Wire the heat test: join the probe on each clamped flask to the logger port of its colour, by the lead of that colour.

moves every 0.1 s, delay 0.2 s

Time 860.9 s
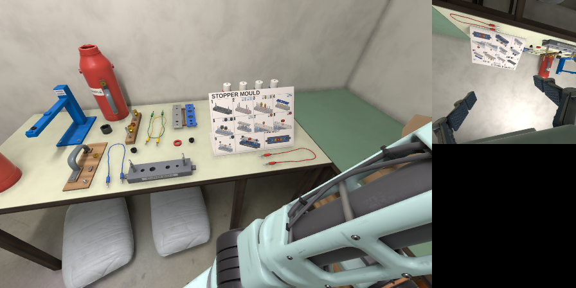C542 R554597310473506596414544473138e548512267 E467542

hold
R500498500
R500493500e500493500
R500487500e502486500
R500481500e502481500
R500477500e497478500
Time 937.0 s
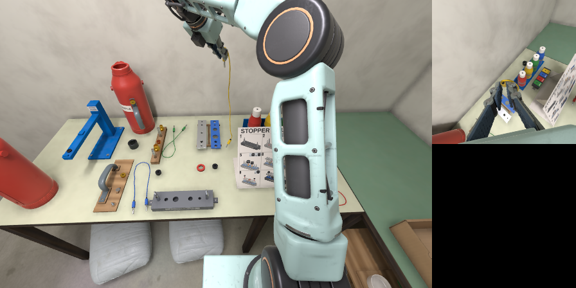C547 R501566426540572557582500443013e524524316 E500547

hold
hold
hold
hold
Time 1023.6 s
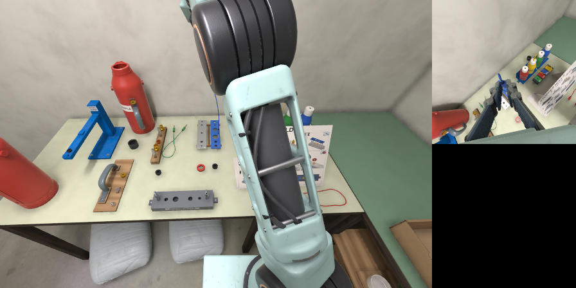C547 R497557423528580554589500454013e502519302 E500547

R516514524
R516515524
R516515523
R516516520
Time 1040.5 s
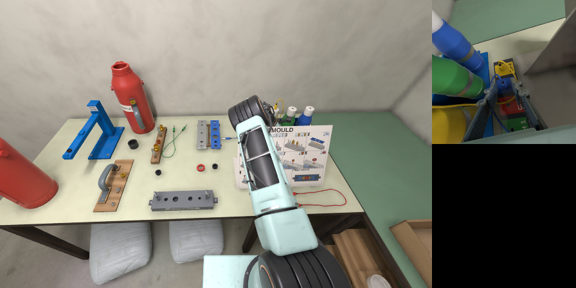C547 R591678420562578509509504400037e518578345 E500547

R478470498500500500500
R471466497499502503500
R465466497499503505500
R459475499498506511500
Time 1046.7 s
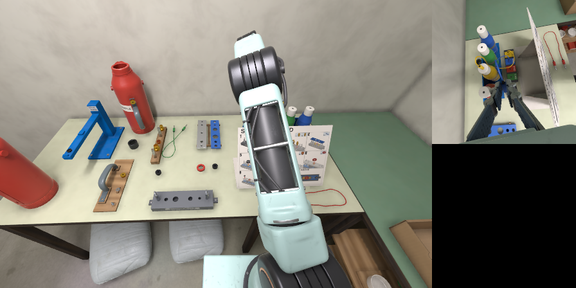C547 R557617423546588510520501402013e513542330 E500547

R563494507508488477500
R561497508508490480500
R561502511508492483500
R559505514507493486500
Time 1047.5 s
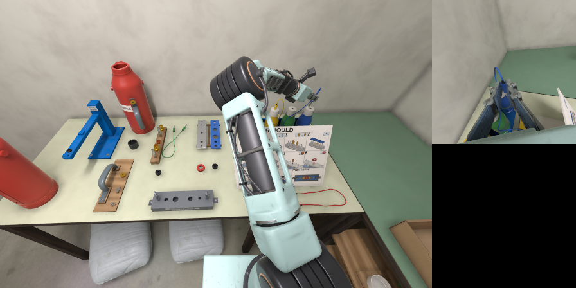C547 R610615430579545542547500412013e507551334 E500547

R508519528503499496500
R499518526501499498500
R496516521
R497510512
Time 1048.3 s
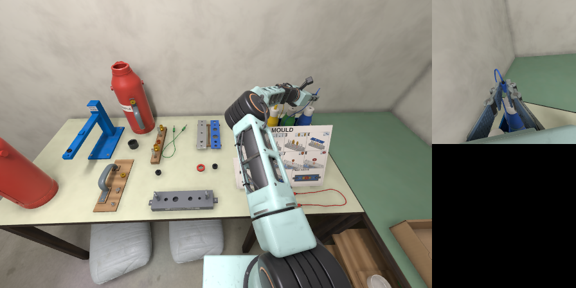C547 R620626447581535547550500414013e516575344 E500547

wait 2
R500502499
R501505499
R501506499500500499500
R501506499
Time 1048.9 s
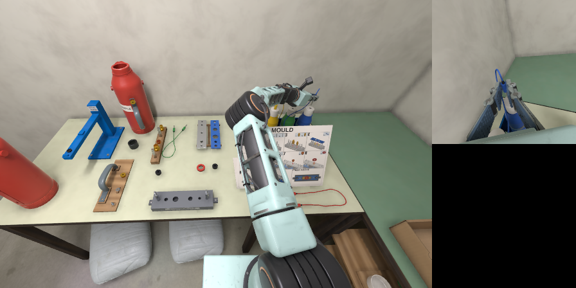C547 R620626447581535547550500414013e516575344 E500547

R500506499
R500504500
R500504500
R500505500
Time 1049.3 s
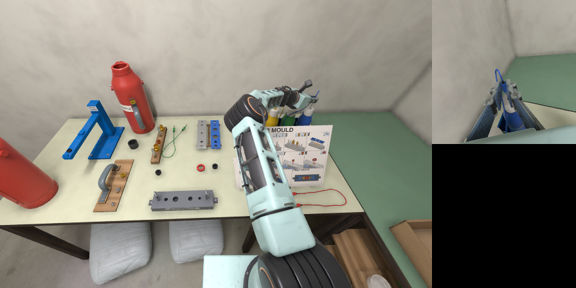C547 R620629446581534547550500414013e515577345 E500547

R500506500
R500506500
R500504500
hold
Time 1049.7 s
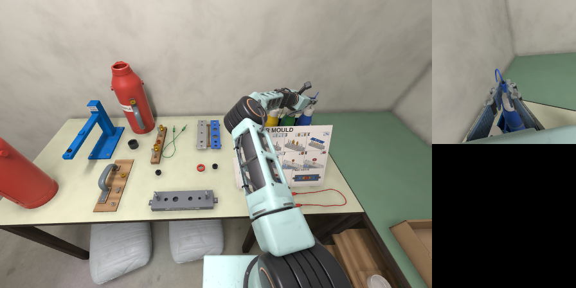C547 R620631446581534547550500414013e515579345 E500547

hold
R500501500
R500504500
R500506500
R500506500
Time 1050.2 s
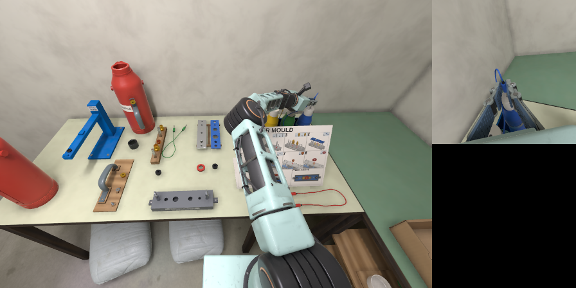C547 R620632446581534547550500414013e515580345 E500547

R500508500
R500510500
R500511500
R500509500500500501500
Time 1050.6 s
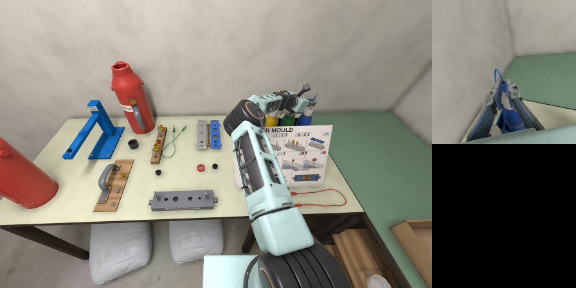C547 R620633446581533547550500414013e515582345 E500547

R500511500
R500513501
R500514501
R500516501
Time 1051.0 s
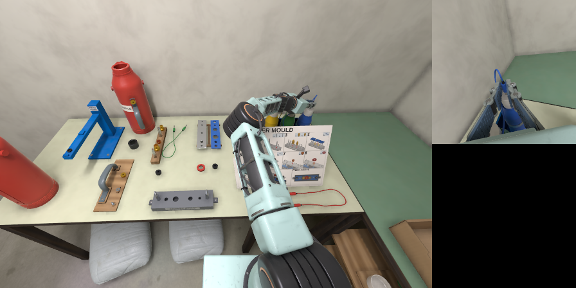C547 R620635447582533548550500414013e515584346 E500547

R500518500
R500520500
R500518500
R500518500
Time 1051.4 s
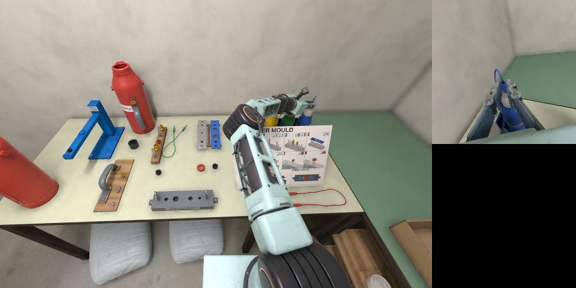C547 R620637447582532548550500414013e515586346 E500547

R500518500
R500521500
R500523500
R500525500
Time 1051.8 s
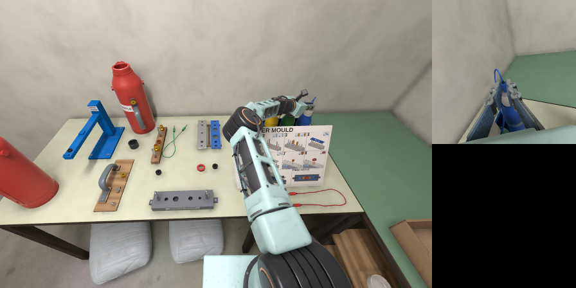C547 R620638447582531548550501414013e515588347 E500547

R501503503500500500500
hold
R501501502499500501500
hold
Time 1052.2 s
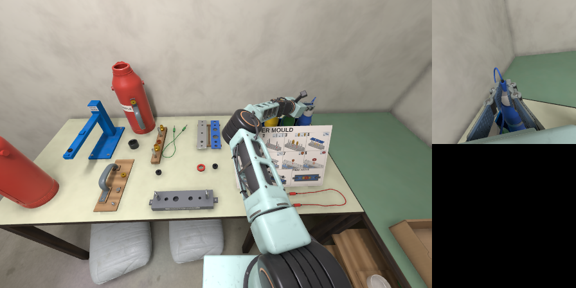C547 R620639447582530548550500414013e514590346 E500547

hold
hold
R501499502
R501497502
hold
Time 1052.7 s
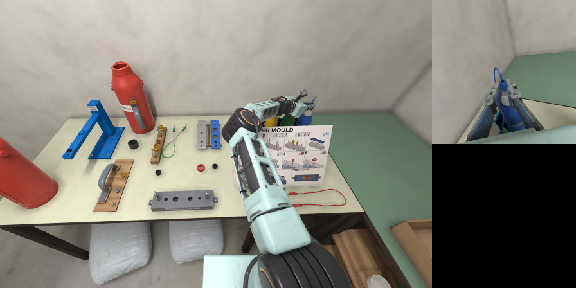C547 R620639446582531548550500413013e514589346 E500547

hold
R500500500500500500500
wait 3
R500500500500500500517
hold
hold
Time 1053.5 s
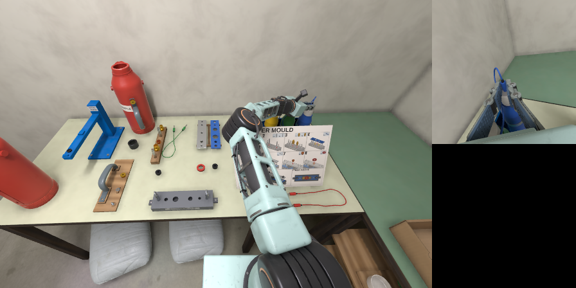C547 R620639446582531548550500413013e514588345 E500547

hold
R498499499
R495494498
R488488495
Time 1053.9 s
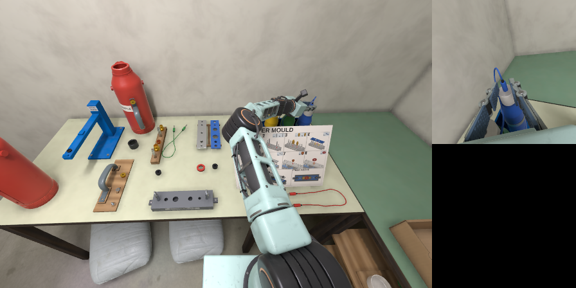C547 R620639446582531548550500413030e514588345 E500547

R480483488
R474478482500500501500
R474471476498501505500
R480467470495503509500
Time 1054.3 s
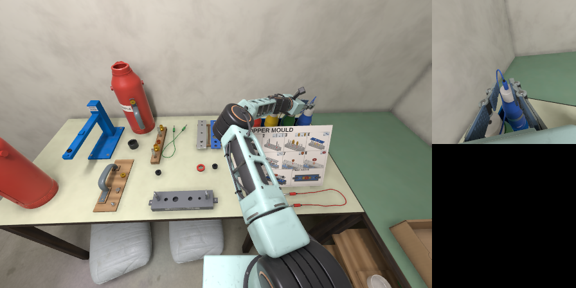C547 R613633442582531548551500414030e507584344 E500547

R488466466492505513500
R494465463490505517500
R498463460489505521500
R498463457489506523500
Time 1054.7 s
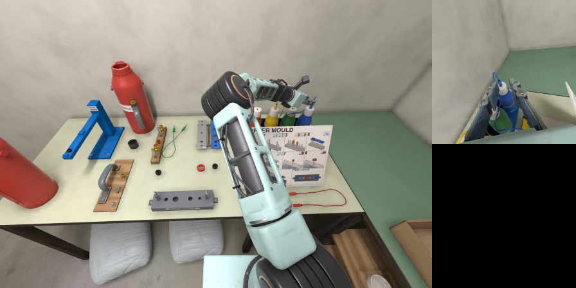C547 R605619429578547541547500412030e502558335 E500547

R498471452489506524500
R498484448489506525500
R498499444489506525500
R498510440490506526500
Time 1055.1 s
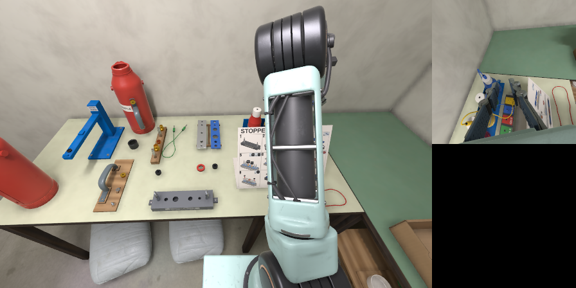C547 R604607412563572528541501409030e523527319 E500547

R498517438491506526500
R498518438491506526500
R498520439491506527500
R499522442492506527500
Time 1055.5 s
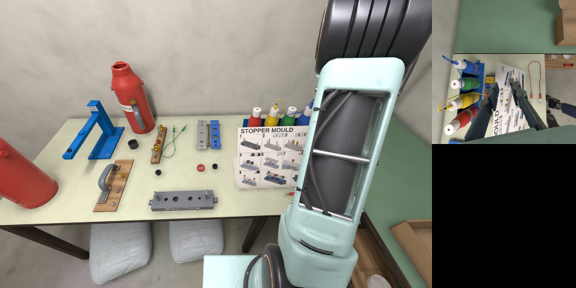C547 R603610387534593513533501405030e537517306 E500547

R502529449493506526500
R504538456493506526500
R507547464494506527500
R509552470495506527500
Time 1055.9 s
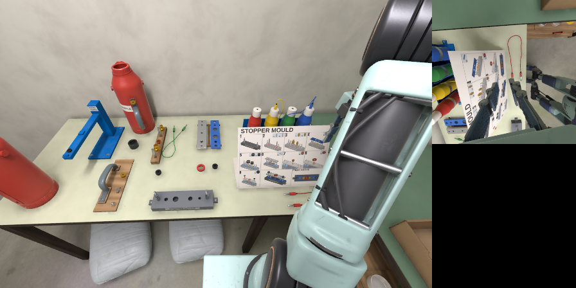C547 R602622360491600499523501403030e551517302 E500547

R510555472495506526500
R509557473496505526500
R509556474497505525500
R508554476498506523500
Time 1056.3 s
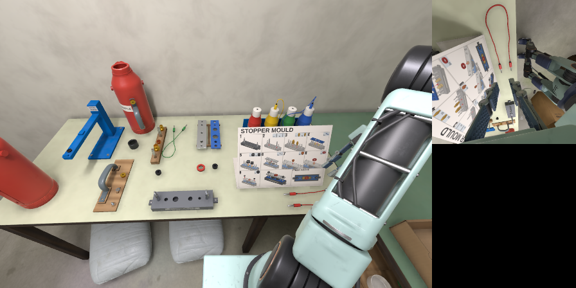C547 R606642348457590494515500401030e574534309 E500547

R503551480498505519500
R497546485499503513500
R493539492500502507500
R491531497500501502500
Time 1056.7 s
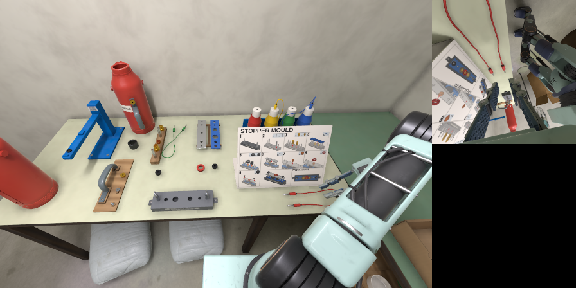C547 R608668337426568495507500400030e596563310 E500547

R492522499500500500500
R495514499
R498507500
hold
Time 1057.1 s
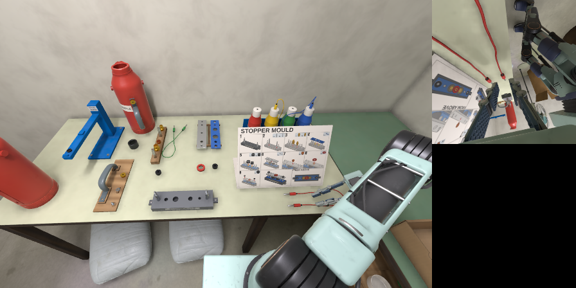C547 R605680336423564496506501400030e601576309 E500547

hold
hold
R495502500
R489506500
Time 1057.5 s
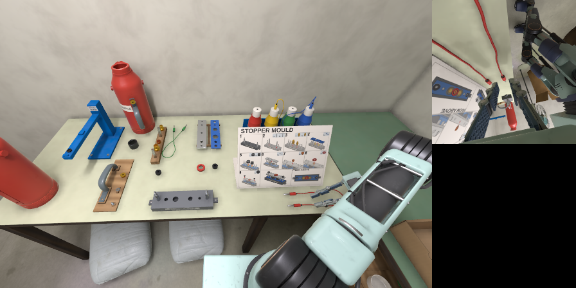C547 R605681336423564496506501400030e601576310 E500547

R482509501499499500500
R478511501
R477513501
R480514500
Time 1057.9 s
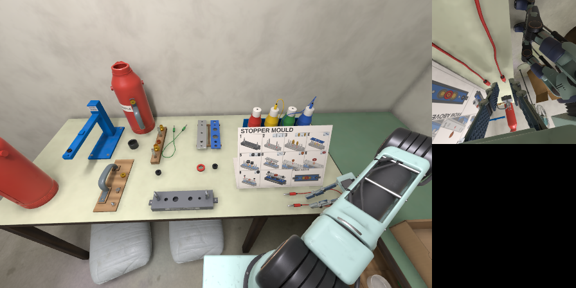C547 R599684336423564495506500400030e599576311 E500547

R487513500
R493511499
R497508499
R499505500
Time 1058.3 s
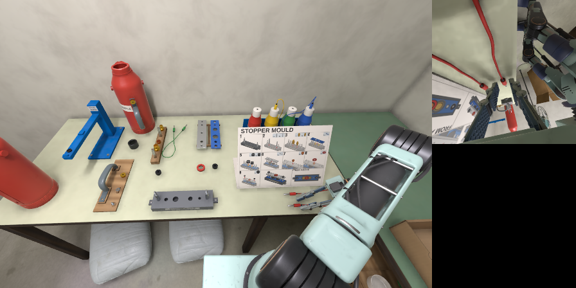C547 R592690336423564495507500400030e598576313 E500547

R500503500
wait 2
R500503500499500499490
R500503500499500499490
R500503500500500499490
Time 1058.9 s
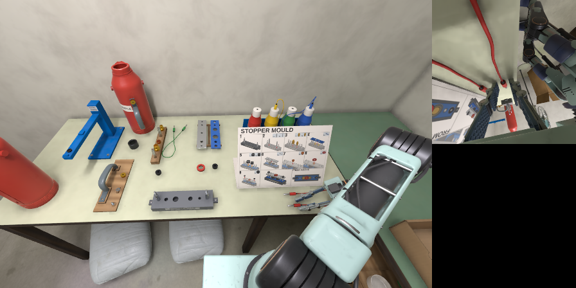C547 R591691336423564495507500400030e598577314 E500547

R500503498500499500476
R501502497
R501502499
hold
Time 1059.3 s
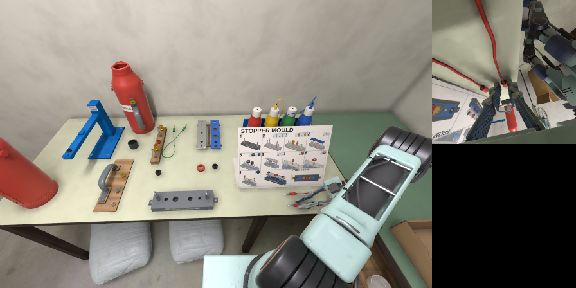C547 R591691336423564495507501400018e598577314 E500547

hold
hold
hold
R501501500499500499500
R501501500499501498500
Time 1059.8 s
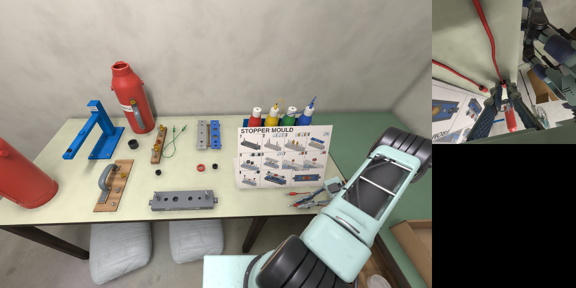C547 R591691336423564495507500400012e598577314 E500547

R502495500500501497500
R503485501501501496500
R502471502500502496500e489468501
R502458502500502496500
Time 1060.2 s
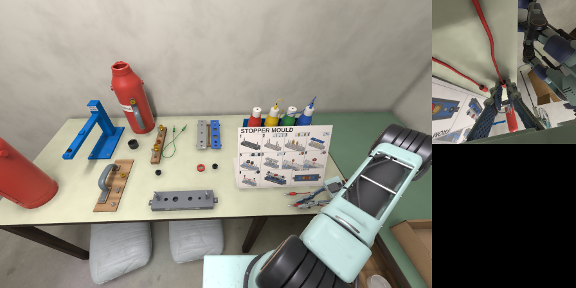C547 R591690336425565495506500400012e597575314 E500547

R502447503500502495500
R503442502500502495500
R501438504500502494500
R498438505499502493500
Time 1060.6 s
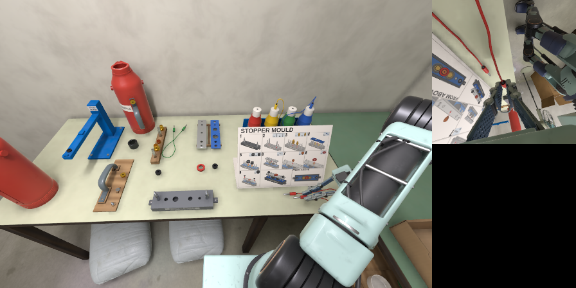C547 R592670337431572498502500400012e591557312 E500547

R495437506499502490500
R492438508499503488500
R490438509499504486500
R490440509499504486500
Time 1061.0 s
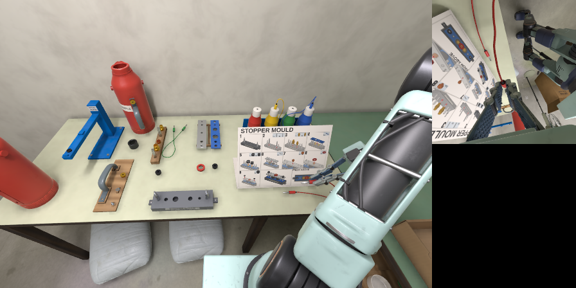C547 R591642339441581501499500400012e576533306 E500547

R489442510499503486500
R488444511499503486500
R485445511499503486500
R481443511498503485500
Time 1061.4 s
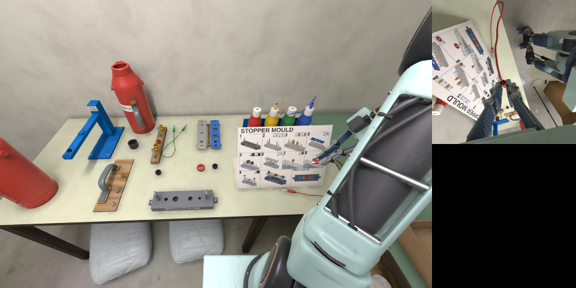C547 R586616343461592503493500400012e555514293 E500547

R479443511498502486500
R480444510499501489500
R480445509499500491500
R477446508498500493500
